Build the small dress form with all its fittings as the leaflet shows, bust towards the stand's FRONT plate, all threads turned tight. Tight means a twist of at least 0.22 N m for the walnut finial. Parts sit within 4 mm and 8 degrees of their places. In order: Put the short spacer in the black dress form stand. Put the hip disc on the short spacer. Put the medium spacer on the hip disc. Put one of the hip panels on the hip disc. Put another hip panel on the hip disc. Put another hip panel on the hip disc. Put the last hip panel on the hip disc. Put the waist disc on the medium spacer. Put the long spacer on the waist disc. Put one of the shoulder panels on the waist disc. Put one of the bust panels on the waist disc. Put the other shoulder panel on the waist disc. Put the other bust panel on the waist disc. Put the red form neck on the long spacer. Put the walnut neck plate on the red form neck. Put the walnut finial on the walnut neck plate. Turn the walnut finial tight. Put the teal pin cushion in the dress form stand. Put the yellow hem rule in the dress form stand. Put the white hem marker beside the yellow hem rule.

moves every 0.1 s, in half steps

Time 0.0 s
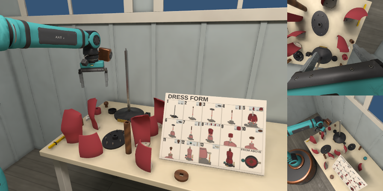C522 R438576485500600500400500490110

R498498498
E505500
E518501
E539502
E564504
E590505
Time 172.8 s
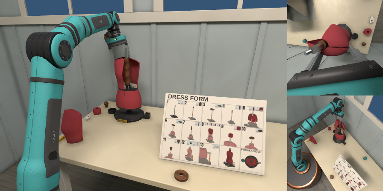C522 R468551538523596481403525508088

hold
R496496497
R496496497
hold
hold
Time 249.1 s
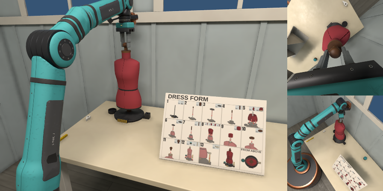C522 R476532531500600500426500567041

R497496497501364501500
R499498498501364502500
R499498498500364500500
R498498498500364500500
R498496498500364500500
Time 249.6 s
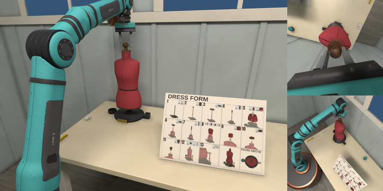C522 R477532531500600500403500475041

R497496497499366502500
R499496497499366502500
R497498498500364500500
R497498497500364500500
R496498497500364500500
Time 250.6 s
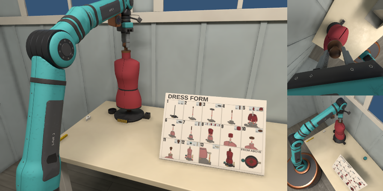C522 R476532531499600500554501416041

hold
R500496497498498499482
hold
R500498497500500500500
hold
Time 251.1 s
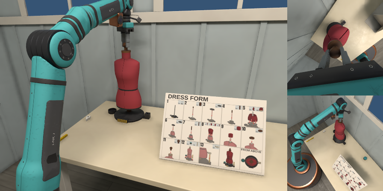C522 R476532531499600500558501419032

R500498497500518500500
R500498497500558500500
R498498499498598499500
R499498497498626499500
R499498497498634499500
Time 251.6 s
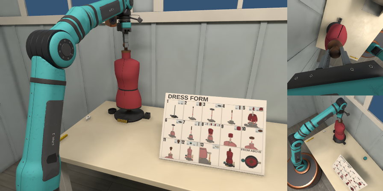C522 R476532531499600500518500402032

R498498498498638500500
R498498498498638500500
R500498498500638500500
R499498498500638500500
R499498498500638500500
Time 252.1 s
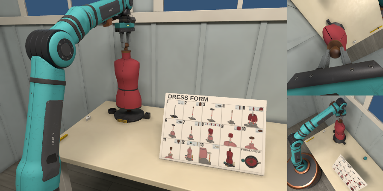C522 R476532531500600500427500431032

R499498499500638500500
R499498497500638500500
R499498497500636500500
R498498498500636500500
R500498498500638500500
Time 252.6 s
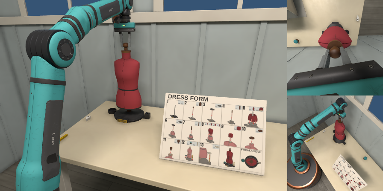C522 R476532531500600500403500523032

R500498498500638500500
R499498498499638498500
R499498498500638497500
R500498497500638497500
R499498497499638497500
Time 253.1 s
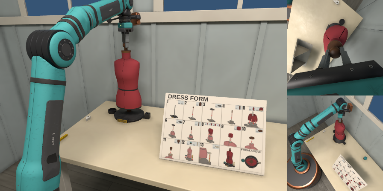C522 R476532531499600500466500594032

R499498497499638497500
R500498498498638498500
R500498498498638498500
R499498498498636499500
R498498496497636499500
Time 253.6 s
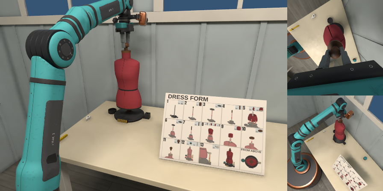C522 R476533531500600500560500580032

R500498497497638500500
R500498497499622502500
R499498497499580502500
R499498497499538502500
hold
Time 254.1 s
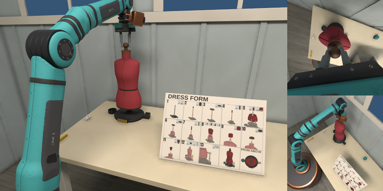C522 R476533531500600500598500519032

hold
hold
R498498498500500502510
hold
hold
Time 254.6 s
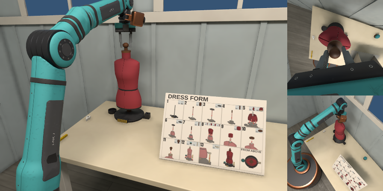C522 R477533531499600500598501518042

hold
R497496495500484500500
R499496496500446500500
R498496498500404500500
R499498498500378500500
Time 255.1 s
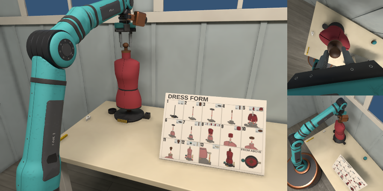C522 R476533531499600499591501541042

R496498498501370498500
R497498498503368500500
R497496497503368500500
R498496497503366501500
R498496496502368499500
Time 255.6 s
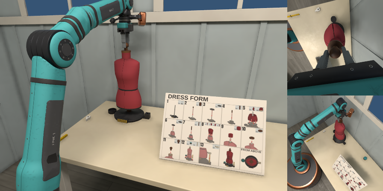C522 R476533531500600499519501598042

R497496496502368500500
R498498498500384500500
R498498498500422500500
hold
hold
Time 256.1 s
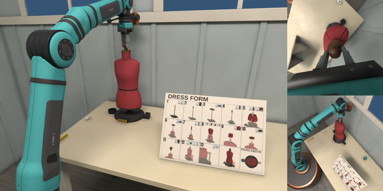C522 R476533531500600499449501586042

R498496496502500501460
R498496499502502501460
R498496499500500500460
R499496497500500500490
R498496496500516500490
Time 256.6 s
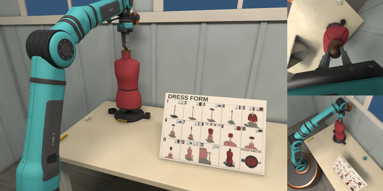C522 R476533531500600500449500586032

R498498496500554500490
R497498496500592500500
R499498497500616500500
R499498498500618500500
R498498498500608500500
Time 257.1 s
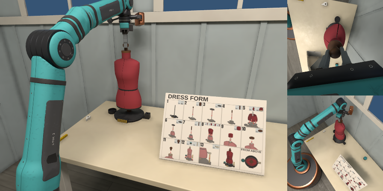C522 R476533531500600500505500600032

R498498498500598500500
R497498497500590498500
R499496496497578499500
R498496496497552499500
R498496497498528501500
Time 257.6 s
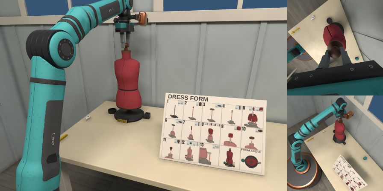C522 R476533531500600499561501580032

R498496497502486499500
hold
hold
hold
hold
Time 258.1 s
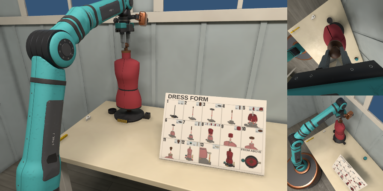C522 R476533531500600499556501583032

R498496497502510499500
R498496497502524499500
R498496497502538499500
R498496497502542499500
R497496497502532499500
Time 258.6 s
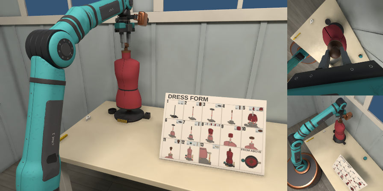C522 R476533531500600500570500571032

hold
hold
hold
R497496497500504500516
hold
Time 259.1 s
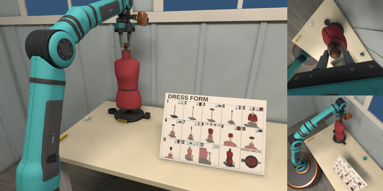C522 R476533531500600500573500568048

hold
R499498499
hold
hold
R497476497
R498456496
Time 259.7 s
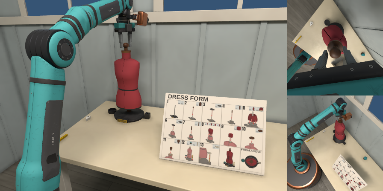C522 R476532531500600500574500567048

R508454488
R520470478499502501500
R546502461499504501500
R570528447500506503500
R593554441504508501500
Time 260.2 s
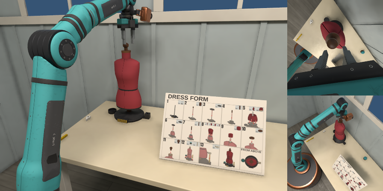C522 R482529526499600500575501566048

R605568442506510500500
R614580453507512498500
R615586464507512497500
R616590473508514498500
R615592478510514498500
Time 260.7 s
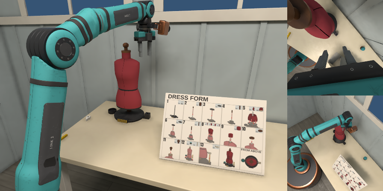C522 R506545517499600504580498560048

R614594483509514499500
R613596486509514499500
R612598489508516500500
R612598492510516501500
R612598492510518502500
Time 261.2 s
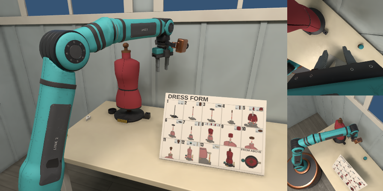C522 R530566515499599511586495550048

R612598494510518503500
R611600495509520504500
R608600493510520505524
R609600493511522506500
R607600493510522508500
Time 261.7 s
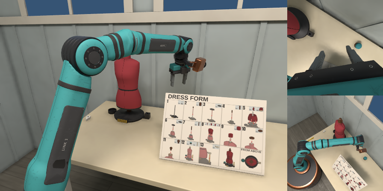C522 R553588514497598518593496538072

R607600492511522508500
R609600493510522508500
R608600494511522505500
R608600493509522505500
R601596493511522504500
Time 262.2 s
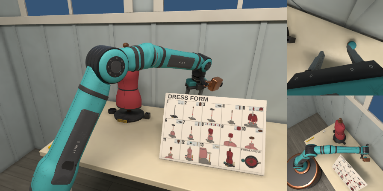C522 R576609513495596526598499522072

R595588494511520503500
R582574494510518501500
R568560496508514500500
R549544497506510499500
R534530496506506499500
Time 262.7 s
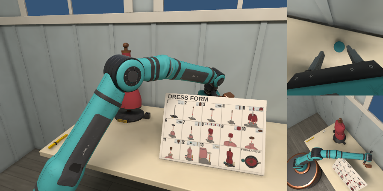C522 R593625512496594533599500510072

R518516499503504500500
R508508499
R503500499
hold
hold
hold
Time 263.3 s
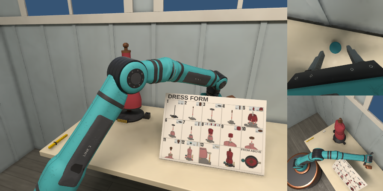C522 R596628512497594534600500508072

R497512505
R495530511
R494546516
R496548517
R497538512
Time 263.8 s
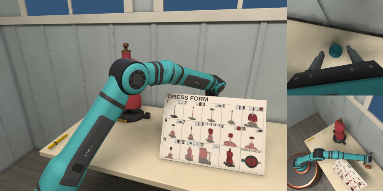C522 R596635515497594534600500508072

R496528509
R497514505
hold
hold
R499496497501500498465
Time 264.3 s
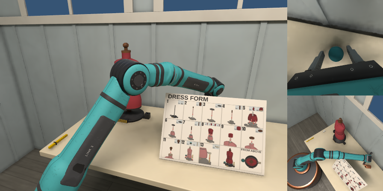C522 R595639516497594534600500508070

hold
hold
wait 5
R500494500
hold
hold
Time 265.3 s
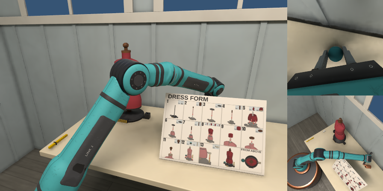C522 R596638516497594534600500508046

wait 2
R497482498500498500500
R491468496500496500500
R468456491500486500500
R439456484497476501500
R403456475496460499500
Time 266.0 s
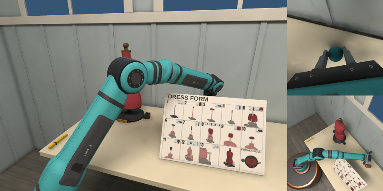C522 R591633515495594534599500515046

R377450468496448499500
R358448463496440499500
R352446461497438500500
R351448460497436500500
R351448458499436498500
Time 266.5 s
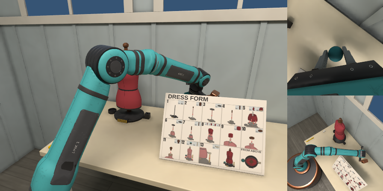C522 R564624508484595527585499552046

R351448456500434500500
R350450453500436500500
R351452450500436500500
R351452448502436500500
R354452445504434499500
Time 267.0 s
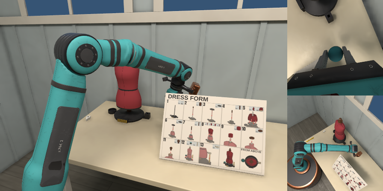C522 R533614499475595517552498585046

R355454443504434500500
R356458440504434500500
R358460436504436498500
R358462432504436499500
R360464430502436499500
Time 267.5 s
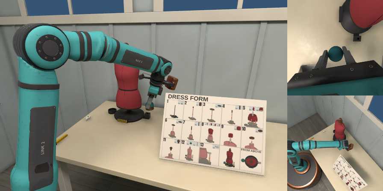C522 R503606486471595508508495600046

R360468427503434497500
R359472428502434496500
R361478433502434497500
R361482443501434496500
R365488463500434494500
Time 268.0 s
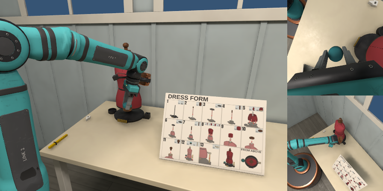C522 R475601473473596495461494592046

R366492483499434496500
R368496514497434495500
R370500540496434497500
R378504568497434497500
R386508587496434499500
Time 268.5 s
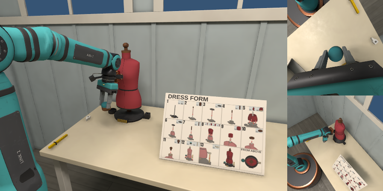C522 R448600475483597482423498563046

R400514606496434500500
R414522619494434502500
R437530630496434502500
R458538636496434501500
R482548639496434501500
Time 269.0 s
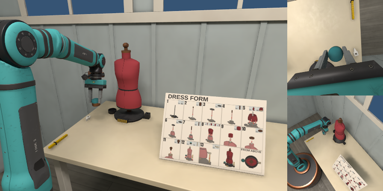C522 R431605500494596473402500520046

R506558638496434500500
R530566633496436500500
R550570626496438500500
R562570613496444499500
R567568600495448496500
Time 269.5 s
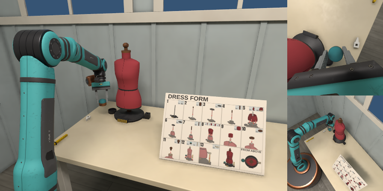C522 R437619527507595469403499474046

R564558580497458497500
R556550563497466497500
R537538539499478498500
R521530521
R507520507
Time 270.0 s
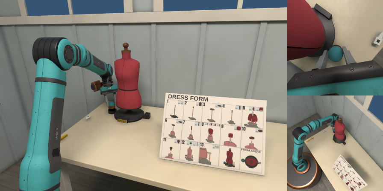C522 R447630540516594469412499453046

R501512502502498499500
R499504498
hold
hold
hold
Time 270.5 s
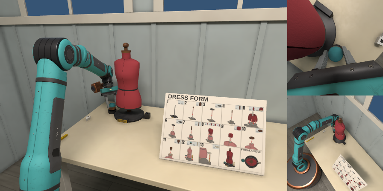C522 R448631540516594470412500452046

R499498498492500495500
R499500498481500489500
R496502498474500486500
R497506500
R497504500
